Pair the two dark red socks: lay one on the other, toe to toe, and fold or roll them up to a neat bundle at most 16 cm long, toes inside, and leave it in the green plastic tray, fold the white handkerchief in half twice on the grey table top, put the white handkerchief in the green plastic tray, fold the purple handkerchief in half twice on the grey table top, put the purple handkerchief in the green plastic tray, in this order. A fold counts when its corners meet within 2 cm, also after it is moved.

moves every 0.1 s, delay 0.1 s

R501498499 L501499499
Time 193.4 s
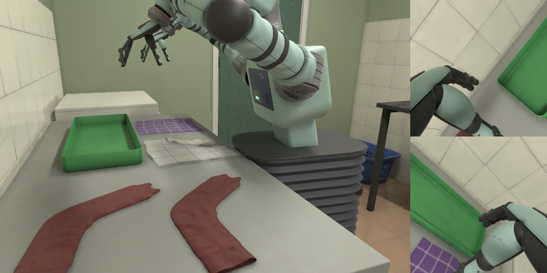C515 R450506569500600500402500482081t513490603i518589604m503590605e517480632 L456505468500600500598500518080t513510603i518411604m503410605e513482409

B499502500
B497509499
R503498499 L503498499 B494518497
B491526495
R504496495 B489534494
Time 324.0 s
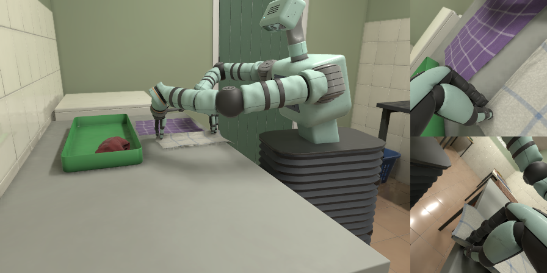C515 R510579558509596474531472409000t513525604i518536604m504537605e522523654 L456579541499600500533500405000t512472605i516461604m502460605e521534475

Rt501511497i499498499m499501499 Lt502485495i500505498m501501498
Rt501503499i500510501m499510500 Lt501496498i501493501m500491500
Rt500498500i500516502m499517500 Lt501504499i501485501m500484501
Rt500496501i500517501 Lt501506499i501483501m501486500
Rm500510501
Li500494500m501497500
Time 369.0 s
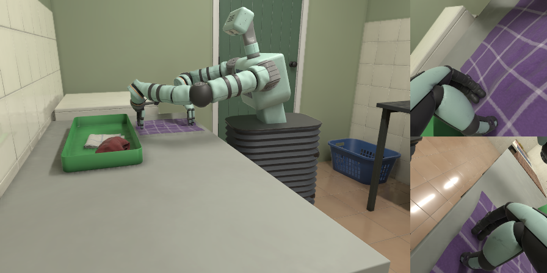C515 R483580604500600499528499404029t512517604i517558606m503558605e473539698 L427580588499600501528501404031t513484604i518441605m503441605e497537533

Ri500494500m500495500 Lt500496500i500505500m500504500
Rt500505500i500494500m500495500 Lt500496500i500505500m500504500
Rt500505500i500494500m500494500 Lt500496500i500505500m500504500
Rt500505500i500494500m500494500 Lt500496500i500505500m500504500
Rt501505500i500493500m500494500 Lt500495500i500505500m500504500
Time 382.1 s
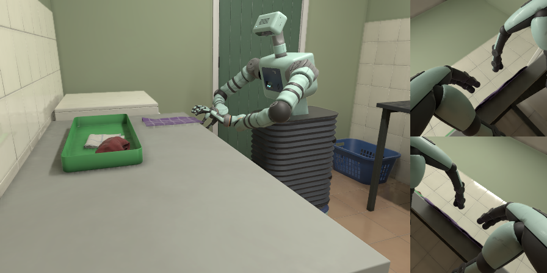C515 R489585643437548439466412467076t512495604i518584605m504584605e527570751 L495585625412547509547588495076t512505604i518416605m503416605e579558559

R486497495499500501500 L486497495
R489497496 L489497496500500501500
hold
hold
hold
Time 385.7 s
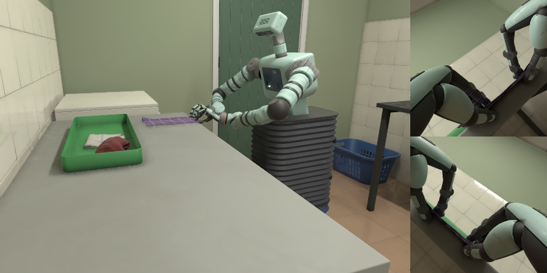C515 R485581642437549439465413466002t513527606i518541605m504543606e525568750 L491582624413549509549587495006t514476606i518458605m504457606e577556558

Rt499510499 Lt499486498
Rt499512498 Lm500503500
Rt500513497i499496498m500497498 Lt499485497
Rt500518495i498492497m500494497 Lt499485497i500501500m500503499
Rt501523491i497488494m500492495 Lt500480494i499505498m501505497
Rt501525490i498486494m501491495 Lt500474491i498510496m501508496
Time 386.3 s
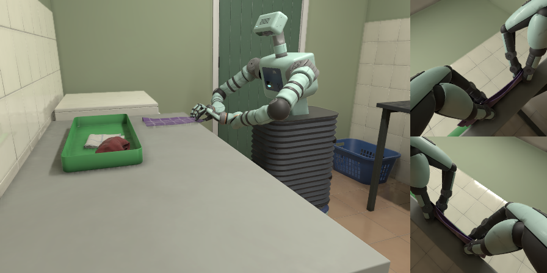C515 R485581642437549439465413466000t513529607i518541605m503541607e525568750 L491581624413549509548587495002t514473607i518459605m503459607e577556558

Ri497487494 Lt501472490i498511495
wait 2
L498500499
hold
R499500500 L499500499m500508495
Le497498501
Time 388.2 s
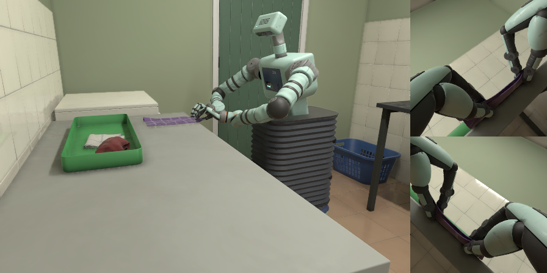C515 R485580642439552440463414464000t514529606i518540605m506540606e524567750 L491580624415552509551586495000t514471607i515459605m506460606e577554558

R494471498508500492500 L494471498499499488500e490468493
R497474499508500492500t501523492i498489495m498493496 L497474499499500489500t501476492i502510496m498506497
R499479499507500494500t500522492i499490495 L498479500499501492500t500477492i502509496
R500488499t500520493i498491496m499494496 L499488500499500495500t499483495i502506498m498504498
R500495500501500499500t500516495i499494497m500495497 L501495500t499485496
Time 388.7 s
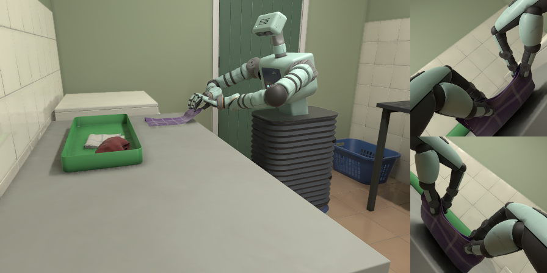C515 R483568641446566448452425454000t513529606i517539604m503540606e516554749 L489568623425566508566575493000t515469606i517457606m504462605e573541554

L501498500
Ri500493497 Lm501503499
hold
Lt499485495
hold
R501495500501500499500 L501495500500500499500
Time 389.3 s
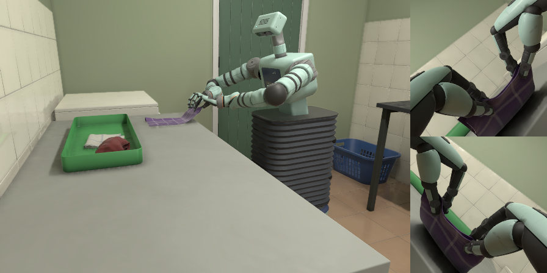C515 R483568641446567448452426454000t513530606i518541605m502540606e515553749 L489568623426567507566574493000t515469606i519457606m503462606e573540554

R501487500502500497500 L501487500500500497500
R500476500505500495500e489473497 L500476500499500493500e495473498
R498464499508500493500e484458494 L498464500499500489500e493458498
R498454499510500490500t500517495i499491497e484449492 L498453500499500486500t499483495i498509497e493447500
R499447499511500488500t500519494i499490496m502494497e486442490 L498446499498500484500t499481494i498510496m500504498e495440503
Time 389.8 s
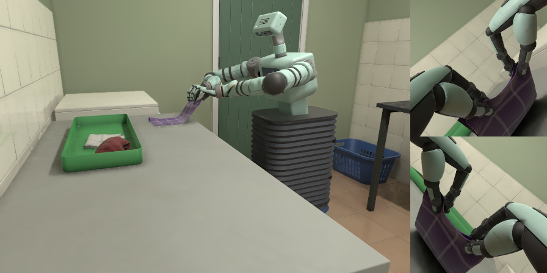C515 R482557641453576455445435447000t513530606i518541605m502540606e511542748 L488556623435576507576565492000t515469606i519457606m503462606e571529554

R500443500512500488500t501520493i498489495m502493497e490439489 L500443500498500483500t499480493i498511495m501505497e500438506
R503443501511500489500t500522492e496443489 L504442502498500484500t500478492i499513495m501505497
R508445502509500490500t500524491i495489495m501491495 L508444503498500487500t500477491i499514494
R513448504507500492500 L513448504499500490500t500476491m500506496
R517452506506500494500t500524491 L517453506500500492500
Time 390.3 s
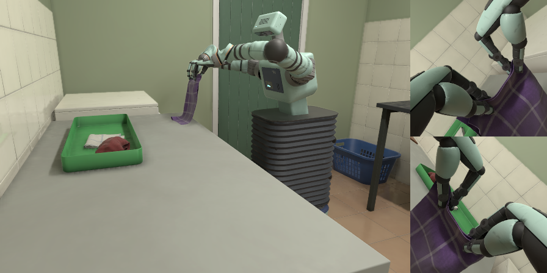C515 R484527641470591471435458437000t515530606i521540605m506541607e507511743 L490527623458591504590542490000t516468606i522457606m504462606e571497557

R520454507505500495500 L519455507499500493500
R523467508504500496500i496488494 L523468508499500494500t498478492i493512495
R528493509504500496500 L529493510500500494500t498477491
R525517508503500496500 L525516508500500495500i495514494
R514533505 L513533504i500516493
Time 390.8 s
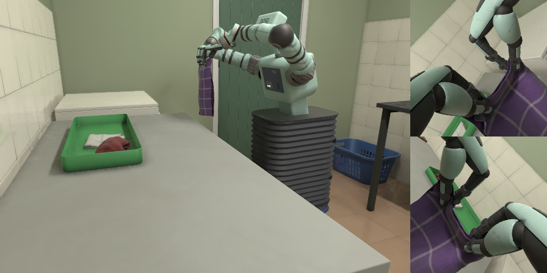C515 R497514646477595478432469434000t515531606i520541605m507541607e510495742 L503513628469595503594532490000t516467606i515455606m505463605e576484560

R501541501501500499500 L501541500499500498500
R491542497501500499500 L492542497
R483538494t499519494i497490496m497493497 L483538494t497483494i499514495m499503498e487523498
R474532491t499514495i497493497m497494497e495516497 L474533491t496488496i499511496m499502499e487523500
R468528488t499515495i497492497e494525491 L468529489t496487496
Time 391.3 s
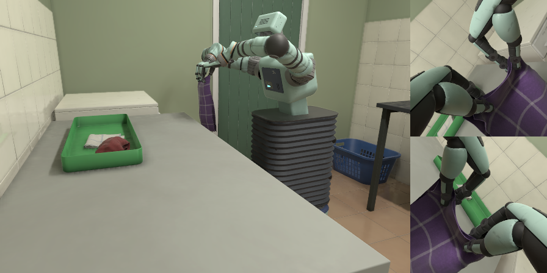C515 R492535644479596480431471434000t515530606i520541605m505541607e507506743 L499535626471596503595529490000t517466606i517454607m504463604e572493558

R465526487t499517494i497491496e493531488 L465527487t497484495i499512496
R463527488t500519493i498490495m500493496 L463526487t497482494i499512495m500502499
R464528488t500521493i498489495 L463527487t497480493i499513495m501503499
R464526488t501522492i497488495m501492496 L463526487t497479492i498516493
R463525487t501524491i498486494m501492495 L464526487t498477491i497517493m501504498
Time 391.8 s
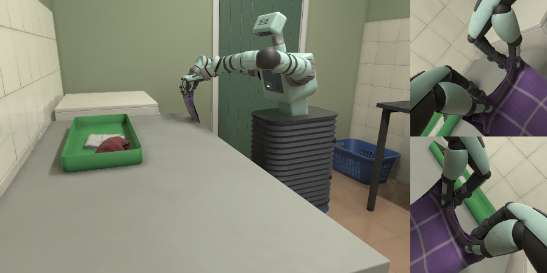C515 R473551637480596480431471433000t513531606i517541605m503540606e505519737 L478551620472596503595529490000t517466606i520455606m504464605e564505561

R463523488 L464523487
R464519488 L464518487
R465514488 L465514486500500502500e484513519
R465510489499500502500 L465510487
R465508489 L465508487
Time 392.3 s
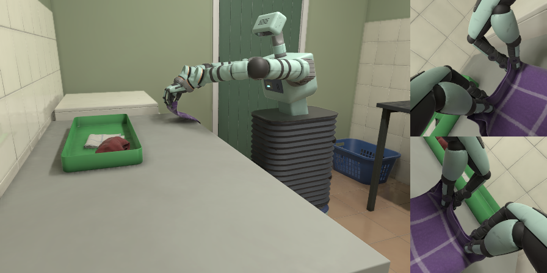C515 R452563630480596480431471433000t514530606i518540605m502540606e504527726 L458562613471596503595529489000t517466606i520455606m506464605e556515568

R465508489 L466508487500499502500
R468506490499501501500 L469506488
R475503492 L476504491
R487498497499500502500 L488499495
R503492502499500502500 L503491500500500502500
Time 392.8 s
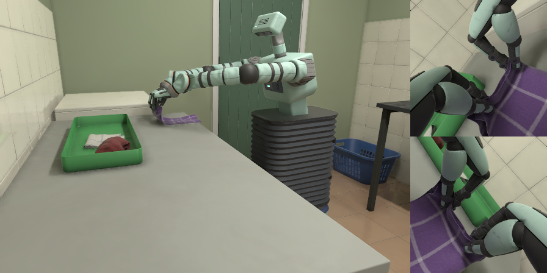C515 R436567625479595479431470434000t514530606i518540605m502540606e505529710 L441567607470595503595530490000t517466606i520455606m506464605e548521582

R516485506499501502500e497493516 L516484505
R525478509499500502500 L527478508500500503500
R532477512498500502500 L534478510500500503500e516481473
R537481514497500502500 L538482512501500503500
R538489514497500503500 L539489513501500504500
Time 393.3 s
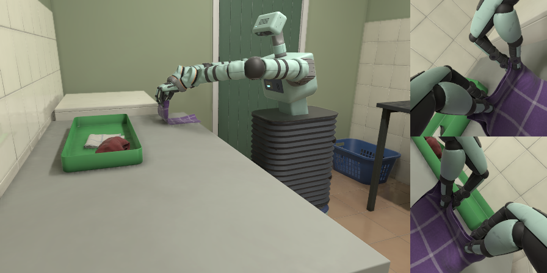C515 R446559628475594476432465435000t514530606i518540605m502540606e504526721 L452559611465594503593535490000t517466606i520455606m506464605e553515573

R537500514497500503500 L539500512501500504500
R535509512497500502500 L536510511501500504500
R531516511498500502500 L531516509500500503500
R527519510498500502500 L527519509500500503500
R525521509498500502500 L526521508500500503500e508520492
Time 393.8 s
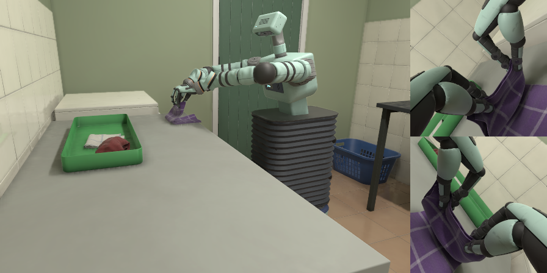C515 R464563635470591471434458437000t514530606i518540605m502540606e505532735 L471563617458591504590542491000t517466606i520455606m506464605e562519561

R522520509498500502500 L523520507501500503500e507518494
R518515507498500502500 L518516506
R512509505 L513510504500500501500
R506504502
hold
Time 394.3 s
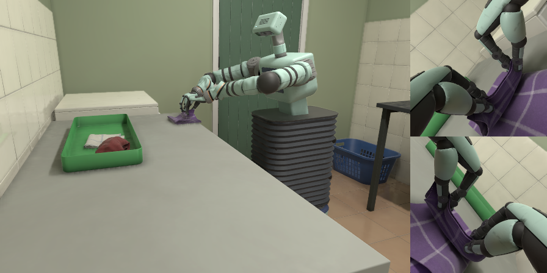C515 R473572638467589469436454438000t514530606i518540605m502540606e508542741 L480572620455589504589545491000t517466606i520455606m506464605e566528558

R501498501
Rt500519494i499491496m502494497 Lt497482494i497513495m498503498
R503499502498500502500t500518494 L503500501500500502500t497485496i497511496m498501499
R509502504495500505500t500520493i498490496m502493497e505510507 L508502502500500507500t497484495i497513495m499502499
R516504506492499508500t499515495i497493497m502495497e510520512 L513504504501501512500t497486496i497511496m500501500
R520506509490499511500e517532515 L517506506502500516500t497485495i497513495m500501499
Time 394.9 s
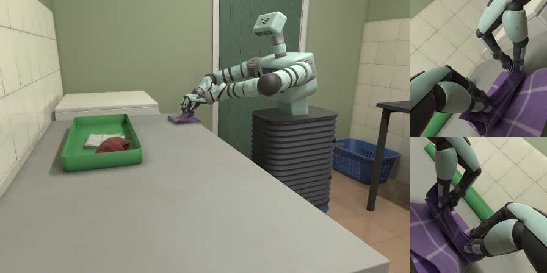C515 R475573639464587466437450440000t515530606i520540605m502541607e510544743 L481573620451587505586549491000t517466606i520455606m504464604e567531557

R521507509489500512500t499517495i497493497m501494497e520536515 L517507506502500516500t497482494i496514495m500502499
R519505508490500511500t499519494i498492496e519530512 L515505506502500514500t498481493i497515494
R513504506492500508500t500521493i498490496m501494497e515521508 L511504504501500511500t499479492i498516493m501503498
R506501503t500522492i498489495m501493496e507510503 Lt500478492i500517493
Rt500524491i497489495 L502499500t499476491i500518493m501504498
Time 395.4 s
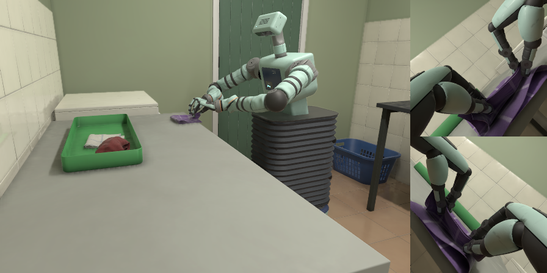C515 R484576642450571451449430450000t514529606i519539605m503540606e519559750 L488576623430571507571570493000t515466606i516455606m503464604e574547556

Rt500519494i499491496m501494497 Lt498479492i497515494m500503498
Rt500515495i501493497m502496498 Lt497483495i498512496m499502499
Lt496485495i498511496m499501499
Rt499512496i498497499m500498498 Lt496489496i496507497m499497500
Rt498503498i499506501m500508500 Lt496500499i499497500m499489502
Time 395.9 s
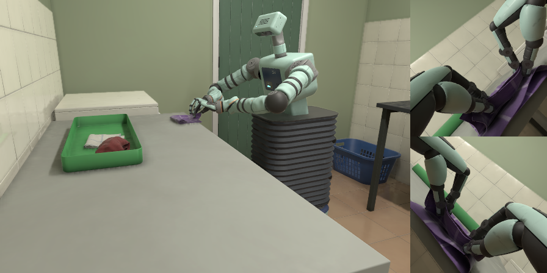C515 R484576642449571451449429451000t515529606i519539604m503540606e519560750 L488576623430571507570571493000t517467606i520456606m504464604e574548556

Rt498494498i500516501m500516499 Lt496510498i500488499m499481501
Rt499491499i499518501 Lt497511498i500485500m500484501
Rt499491499i499515499m500512499 Lt498511499i499487499m500488500
Ri499508499m500506500 Li499493499
hold
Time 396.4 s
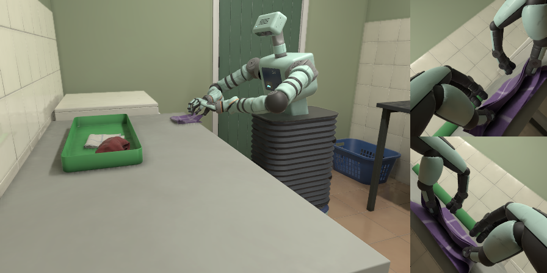C515 R484576642449571451449429451021t513522605i518556606m503555605e519560750 L488576623430571507570571493020t513477605i519444606m503445606e574548556

Rt500499500 Lt500501500
Lm500499500
Rt500499500i500501500m500501500
R505498501t500493500i500506500m500507500 L505498502t500505500i500495501m500494500
R511496503t500488500i500512500m500512500 L510497503500500501500t500511500i500489501m500489500
R516495506499500501500t500484500i500516500m500516500 L515495505500500502500t500516500i500484500m500484500
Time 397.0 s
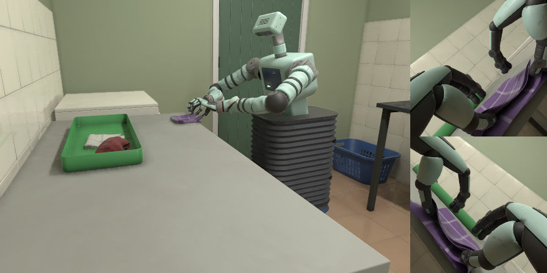C515 R485576643449571451449429451032t512517604i518562605m503562605e519560750 L489576624430571507570571493030t512482605i518439606m503439606e575548556

R519494507498500502500 L519494506500500502500
R520491507497500503500i500506500 L521491507501500503500e506504498
R520488507497500504500 L521489507501500505500
R518488506497500504500 L517489506500500506500
R514490504496500503500e504503503 L513490505500500505500
